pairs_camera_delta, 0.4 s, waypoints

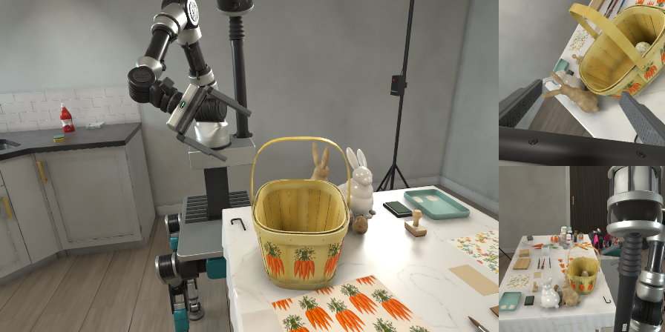R -39 -82 822, 88 47 4, -46 88 -15, 128. Camera 489, -5 -94 -34

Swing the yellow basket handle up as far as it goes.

done
